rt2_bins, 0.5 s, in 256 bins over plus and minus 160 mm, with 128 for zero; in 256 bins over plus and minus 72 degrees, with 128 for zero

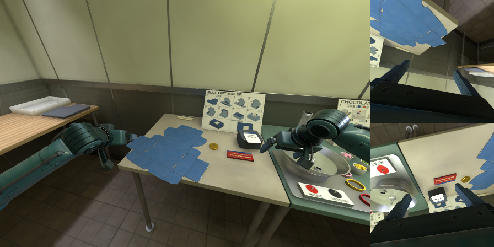R 474 -406 195, 48 -8 -88, 27 96 6, 110. L 573 211 235, 82 1 -57, 0 100 1, 110. Base. Head -5 29. Camera 120 -9 541, 87 -8 -49, -10 -100 0

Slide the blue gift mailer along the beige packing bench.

0 187 221 141 118 102 145 0 128 128 128 128 128 128 0 128 128 128 128 128
